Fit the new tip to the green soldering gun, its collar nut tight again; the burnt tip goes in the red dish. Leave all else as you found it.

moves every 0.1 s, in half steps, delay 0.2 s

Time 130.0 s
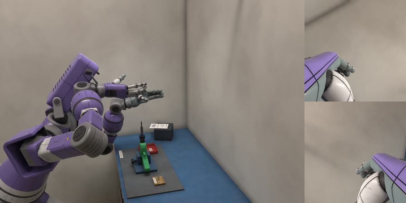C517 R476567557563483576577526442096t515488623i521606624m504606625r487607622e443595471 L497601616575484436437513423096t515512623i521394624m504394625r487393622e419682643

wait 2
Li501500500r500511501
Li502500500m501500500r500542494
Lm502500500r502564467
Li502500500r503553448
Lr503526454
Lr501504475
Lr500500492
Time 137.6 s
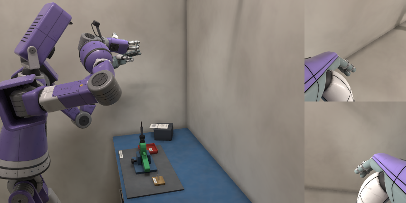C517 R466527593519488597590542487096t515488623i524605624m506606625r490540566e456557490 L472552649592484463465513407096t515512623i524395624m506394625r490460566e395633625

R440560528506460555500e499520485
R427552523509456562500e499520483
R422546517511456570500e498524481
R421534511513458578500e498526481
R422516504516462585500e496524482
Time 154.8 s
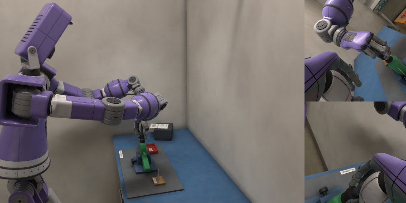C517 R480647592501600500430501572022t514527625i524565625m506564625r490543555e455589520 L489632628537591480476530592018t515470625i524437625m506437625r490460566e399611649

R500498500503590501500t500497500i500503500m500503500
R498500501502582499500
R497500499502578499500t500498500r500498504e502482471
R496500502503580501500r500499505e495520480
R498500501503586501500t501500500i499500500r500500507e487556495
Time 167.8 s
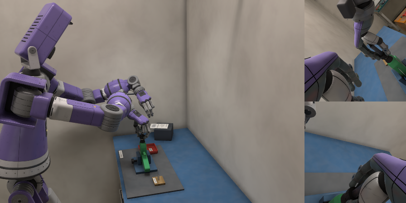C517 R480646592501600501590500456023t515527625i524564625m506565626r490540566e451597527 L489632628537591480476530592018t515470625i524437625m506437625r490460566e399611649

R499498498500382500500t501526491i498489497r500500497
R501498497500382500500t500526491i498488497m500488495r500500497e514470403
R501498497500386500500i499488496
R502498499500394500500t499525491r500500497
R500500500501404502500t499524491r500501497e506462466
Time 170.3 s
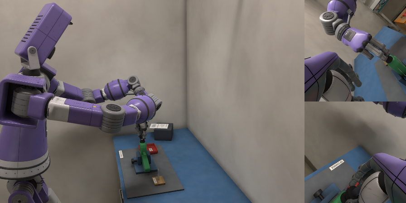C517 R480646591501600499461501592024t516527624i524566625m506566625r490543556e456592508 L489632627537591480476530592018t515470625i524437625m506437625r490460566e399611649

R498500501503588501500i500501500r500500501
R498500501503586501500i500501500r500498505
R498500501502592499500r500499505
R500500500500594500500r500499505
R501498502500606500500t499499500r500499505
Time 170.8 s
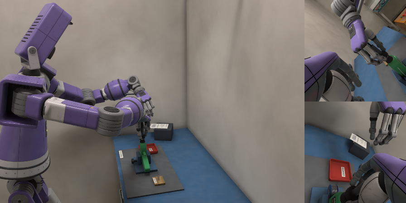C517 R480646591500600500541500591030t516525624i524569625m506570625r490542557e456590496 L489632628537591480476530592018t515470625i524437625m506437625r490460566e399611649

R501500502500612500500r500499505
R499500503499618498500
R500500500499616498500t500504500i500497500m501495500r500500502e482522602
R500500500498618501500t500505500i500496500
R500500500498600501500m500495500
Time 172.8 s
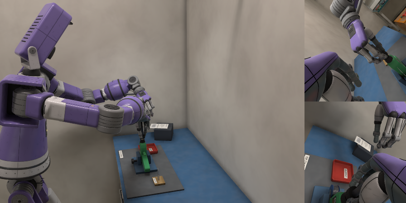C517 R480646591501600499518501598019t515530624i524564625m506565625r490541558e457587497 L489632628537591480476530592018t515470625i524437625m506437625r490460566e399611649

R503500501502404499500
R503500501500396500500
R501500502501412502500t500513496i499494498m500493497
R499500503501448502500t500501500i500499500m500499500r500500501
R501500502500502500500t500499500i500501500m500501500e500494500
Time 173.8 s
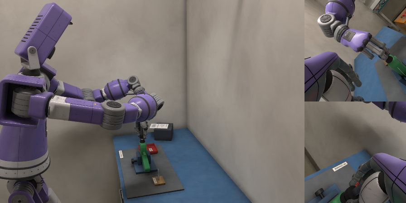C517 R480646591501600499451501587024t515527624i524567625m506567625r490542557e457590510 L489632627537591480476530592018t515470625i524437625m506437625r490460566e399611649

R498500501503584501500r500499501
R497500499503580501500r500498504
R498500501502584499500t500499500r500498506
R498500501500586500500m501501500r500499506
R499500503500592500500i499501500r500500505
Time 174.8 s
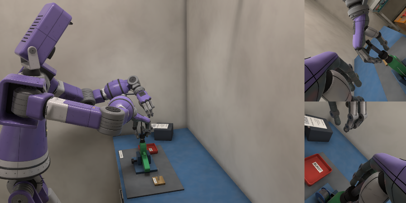C517 R480646591500600501592500540031t515524624i523570625m507570625r490540565e456592505 L489632627537591480476530592018t515470625i524437625m506437625r490460566e399611649

R497502499497598499500t500504500i500497500m500495500
R497500499497558499500t501499500i500497500m500495500e483506557
R499502498498504501500i500497501m500499500
R501500497498444501500i500497501
R499500498498404501500t500504499i500501500m500497499e526480415
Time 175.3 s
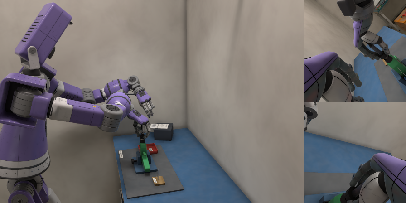C517 R480646592501600501590500456025t514527624i523566625m507566626r490540566e451597527 L489632628537591480476530592018t515470625i524437625m506437625r490460566e399611649

R499500498500388500500t501514497i500496498m499493497r500500498
R498500501500386500500t502524493i499491496m499488495r500500497
R498500501500384500500t502528490i498488496m499487494e511474411
R500498500501386502500r500500497
R500500500501398502500m500487495r500500497e506466451
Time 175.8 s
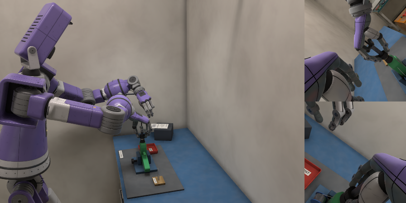C517 R480646591500600500595500531020t516528624i524564625m506563625r490540564e456593508 L489632627537591480476530592018t515470625i524437625m506437625r490460566e399611649

R500500500501406502500t501525491i499488496
R500500500501412502500i499487496r500500497e505470491
R500500500503420501500t501524492i499488496m500486494
R501500502502422499500t501522492m500487494r500501497
R501500502500416500500t500521493i498489497m500487495
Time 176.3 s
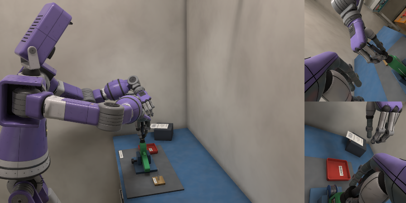C517 R480646591500600499533501594019t516530624i524564625m505563625r490540560e457584497 L490632628537591480476530592018t515470625i524437625m506437625r490460566e399611649

R501498502500412500500t500521493i498490497m500488495r500501498e493542556
R498498501500404500500t500520493r500501498
R500500500500398500500t500519494i498491497m500489496r500501499
R500500500500406500500t499518494r500501499
R498500501502444499500m500490496r500501500
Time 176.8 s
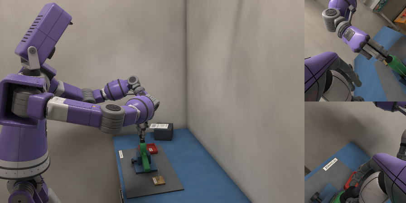C517 R480646591500600500458500591019t516530624i524564625m506563625r490542557e456591508 L489632627537591480476530592018t515470625i524437625m506437625r490460566e399611649

Rt499517495i499492498
Rm500491496
hold
Rt500512497i499495499m500494498
R500500500500498500500t500503499i500499499m500499499
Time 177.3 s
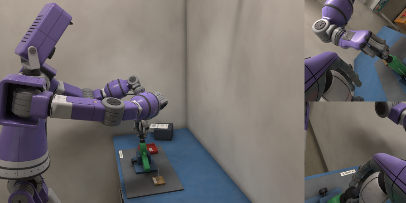C517 R480646592500600501423499564020t515529624i524564625m506563625r490543556e455590523 L490632627537591480476530592018t515470625i524437625m506437625r490460566e399611649

R500502500500510500500t500499500i500501500m500501500
R502502499500550500500t500499500i500502500m500501500
R501500497500588500500t500499500i500502500m500502500
R500500496500600500500t500498500i500503500m500503500e508502390
R499500498500602500500t500497500i500504500m500504500
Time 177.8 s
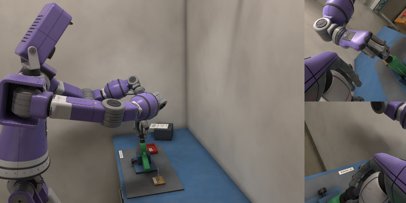C517 R480646592501600500434500575023t515526624i524565625m506564625r490543556e455591518 L489632628537591480476530592018t515470625i524437625m506437625r490460566e399611649

R500500500503594501500
R498502501503588501500
R498500501502586499500i500499500m500502500r500498504e499498474
R498498501502588499500i500499500r500497506
R498500501503592501500i499500500r500497507
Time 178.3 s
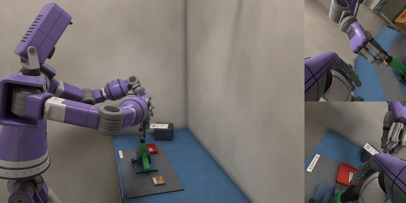C517 R480646591500600499513501599031t515524624i524570625m506568626r490543556e456589497 L489632628537591480476530592018t515470625i524437625m506437625r490460566e399611649

R501498502502598499500i500501500r500499506
R501500502500606500500
R501498502500614500500e495524578
R501500502500616500500r500500501
R501500502497618499500t500505500i500496500m501494499r500500501
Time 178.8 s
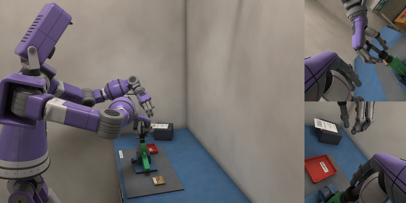C517 R480646591500600500584500555032t515523624i524570625m506570626r490540565e455594502 L489632627537591480476530592018t515470625i524437625m506437625r490460566e399611649

R498502501498618501500e472516610
R497500499497592499500i500496500e479496587
R497502499496546500500t500499500i500496500m500497500
R499502498498492501500t501509498i499497499m499496499r500500499e507484497
R499500498498434501500t502520494i499492497m499491496r500500497e524480442
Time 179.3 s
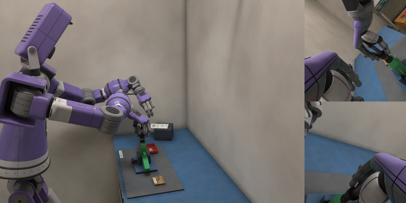C517 R480645592501600502592500461025t514526624i524566625m507566625r490540566e451598525 L489631628537591480476530592018t515470625i524437625m506437625r490460566e399611649

R499500498498396501500t503528490i498489496m499487494
R499500498500386500500t501524492i499491497m500489495r500500497
R501498497500384500500t500525491i498490497m500488495r500500497
R501498497500382500500
R501500497500388500500r500500497
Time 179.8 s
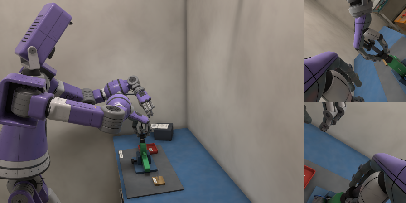C517 R480646592500600500599500515019t517529624i524563624m506564624r490540563e455594512 L489632628537591480476530592018t515470625i524437625m506437625r490460566e399611649

R501500497501398502500t499524491r500501497
R501500497501406502500
R504500498500412500500
R504500498502414499500r500501498
R504498500502416499500
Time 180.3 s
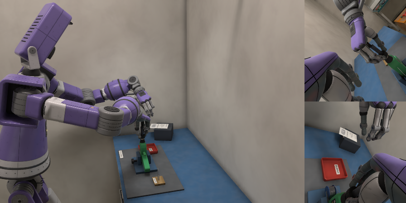C517 R479646592500600499545501590019t517530624i523564624m506565625r490541559e456589497 L489632628537591480476530592018t515470625i524437625m506437625r490460566e399611649

R504500500501412502500
R503500501501408502500t498523492r500501499
R503498501500402500500
R504500503500396500500t497522492
R502498504501418502500t499511497i499495499m500494498
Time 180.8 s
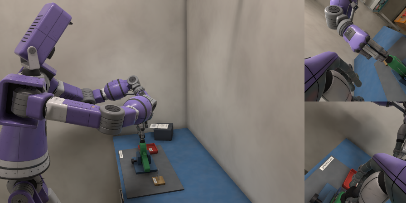C517 R480646591500600499468501595019t517530624i523564624m506565625r490542556e456591505 L489632627537591481476530592018t515470625i524437625m506437625r490460566e399611649

R501498502501458502500t500499500i499500500m500499500r500499500
R501500502500514500500i500501500m500501500e505494482
R501500502500566500500t500499500i500502500m500502500
R500500500500594500500t499499500i500502500m500503500
R499500498502600499500t500498500i500503500m500503500
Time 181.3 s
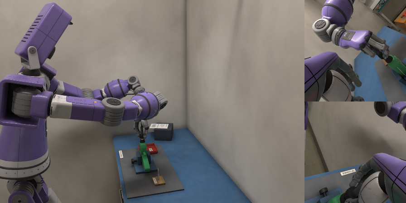C517 R480646592500600500428500569023t517527624i523565625m506565625r490542556e455589521 L489632628537591480476530592018t515470625i524437625m506437625r490460566e399611649

R500498500503596501500e504480420
R498498501503588501500
R498500501503582501500t499498500r500499504e501482464
R498502501503580501500m500501500r500499505
R498500501501582502500r500500507
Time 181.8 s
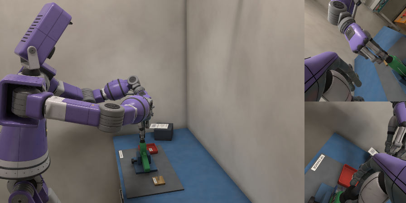C517 R480646591501600499503501600028t517526624i523569625m506569625r490542556e457586499 L489631628537591480476530592018t515470625i524437625m506437625r490460566e399611649

R499498503500588500500t499499500i500501500r500499506
R501500502502596499500
R503500501502604499500r500499503
R501500502500614500500
R501498502499616498500e492522595
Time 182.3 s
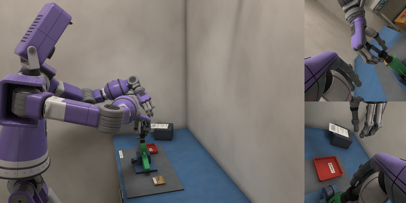C517 R480646591500600500571500570031t515524624i523570625m506570625r490540565e457589499 L489632628537591480476530592018t515470625i524437625m506437625r490460566e399611649

R501500502497618499500t500504500i500497500m500495500
R500500500498618501500
R497500499498590501500i500497500
R497500499497548499500t500499500i500497500m500496500
R499502498497492499500i500497500m500499500e503492496
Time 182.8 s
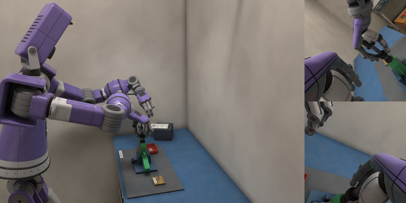C517 R480645592500600502597500474027t515525624i523568625m506566625r490540566e453596522 L489632628537591480476530592018t515470625i524437625m506437625r490460566e399611649

R500502500498434501500i500497500
R499500498498398501500t501506499i500499500m500497499
R499500498498386501500t501516496i499496498m500493497r500501498e523476399
R497498499500384500500t502525492i499491497m499488495r500500497
R498498501501384502500t502527491i498488496m499487495
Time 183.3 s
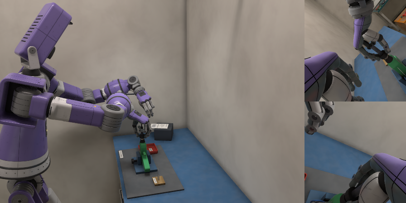C517 R480646592500600500600500494024t515525624i524565625m506565625r490540566e454595517 L489632628537591480476530592018t515470625i524437625m506437625r490460566e399611649

R500498500501388502500r500500497e507470430
R500498500501400502500t501525491i498487496m500487494r500500497e507460455
R500498500501408502500m500486494
R502498499501416502500t500524491r500500497
R502498499503420501500
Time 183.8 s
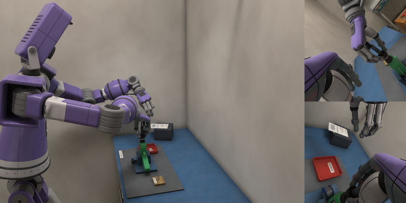C517 R480646591500600499558501581019t517530624i523564625m506564625r490540562e457587498 L489632627537591480476530592018t515470625i524437625m506437625r490460566e399611649

R502498499502420499500t499523491i499489496m500487494r500501497
R503498501500416500500t499522492
R501498502501410502500i499489497m500487495r500501498e492538563
R501498502501404502500t499521493i498490497r500501498
R501500502500396500500r500501499
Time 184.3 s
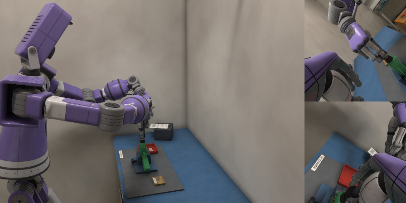C517 R480646591501600499487501599019t516530624i524564624m506564625r490541558e457587501 L489632628537591480476530592018t515470625i524437625m506437625r490460566e399611649

R501498502500410500500t499520493m499488495r500501499
R498498501498452501500
R498498501498484501500t498519493i499491497r500501500
Rm500489495
Rt498519494
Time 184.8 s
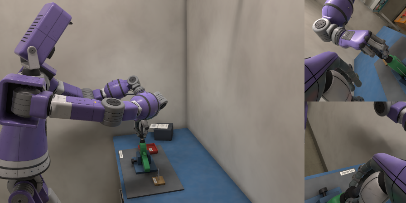C517 R480646591500600501424500565019t516529624i524564625m506563625r490542556e455590523 L489632628537591480476530592018t515470625i524437625m506437625r490460566e399611649

Rt499511497i499496499m500494498
Rt501501500i499500500m500499500
R501500502500518500500t501500500i500501500m500501500
R503500501500560500500t501499500i500502500m500502500
R502500499500592500500t500499500i500502500m500503500
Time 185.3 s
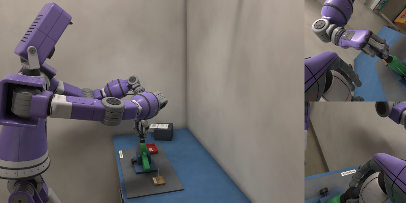C517 R480645591500600500423500564021t515528624i524564625m506564625r490543556e454589524 L489632628537591480476530592018t515470625i524437625m506437625r490460566e399611649

R498500496501600502500t500498500i500503500e509502392
R499500498503598501500i500503500m500503500
R498502501502592499500
R496502502502588499500t500499500i500501500m500503500r500499501e496506458
R496500500501588502500t500499500r500498504e485542478
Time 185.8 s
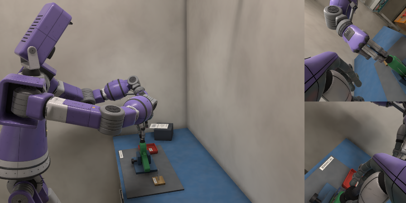C517 R480645591500600499485501599027t516525624i524568625m506567626r490543556e456590502 L489632627537591480476530592018t515470625i524437625m506437625r490460566e399611649

R498500501503596501500r500497506e473578499
R503500501502606499500r500498506e474576524
R502502499500614500500i500501500r500499506
R503500501500618500500t500503500i500498500m501496499
R503500501499618498500t500505500i500497500m501494499
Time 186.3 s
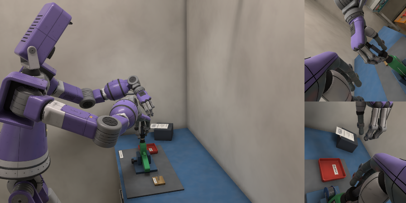C517 R480646592500600500564500577030t515524624i524569625m506570626r490540562e452601498 L489632627537591480476530592018t515470625i524437625m506437625r490460566e399611649

R500502500497606499500m500495500e484516592
R497500499497566499500t500499500i500497500m500496500
R499500498497518499500i500497501m500501501
R499502498498456501500i500497501
R499502498498410501500t501507499i499500500m500497499
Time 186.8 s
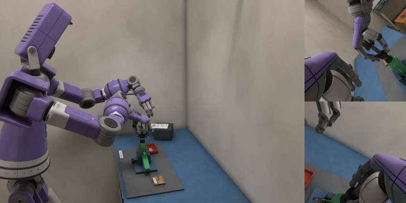C517 R480645592501600501600499497024t515526624i524566625m506566626r490540565e449608517 L489632628537591480476530592018t515470625i524437625m506437625r490460566e399611649

R499500498498388501500t501515497i499497498m499492497r500501498e517474410
R499500498498384501500t502523493i498492496m499489495r500500497
R499498498500388500500t501526491i499488496m499487495
R500498500501396502500i498487496m500487495r500500497e513460463
R502498499501402502500t501525491m500486494r500500497
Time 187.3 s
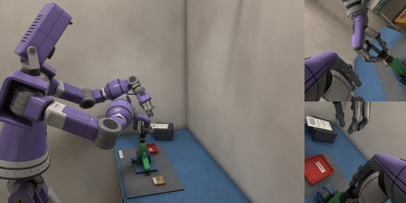C517 R480646591500600499577500564020t516529624i523565625m506564625r490540564e452603501 L489631627537591480476530592018t515470625i524437625m506437625r490460566e399611649

R503498501503404501500t500525491
R503498501503404501500t500524491r500501497
R501498502503402501500
R501498502501400502500t499523492i499489497m500488495r500501497
R501498502500394500500t499522492r500501498e503476600
